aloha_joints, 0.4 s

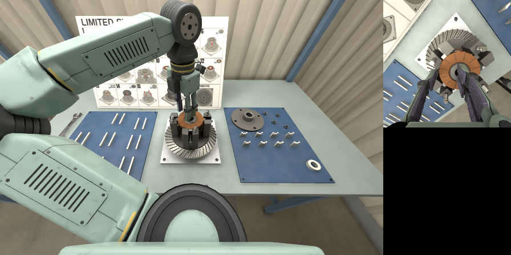R joints -73 114 62 119 55 100 -11, 573 24 148, 0 0 -100, -71 -70 0, 43. Torso joints 590. Base. Head 0 50. Camera 233 0 459, 64 0 -77, 0 -100 0
[-1.266, 1.987, 1.087, 2.085, 0.965, 1.743, -0.184, 0.36, 0.590, 0.000, 0.000, 0.000, 0.001, 0.873]

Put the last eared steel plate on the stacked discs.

[-1.315, 1.999, 1.012, 2.023, 0.923, 1.825, -0.126, 0.38, 0.590, 0.000, 0.000, 0.000, 0.001, 0.873]
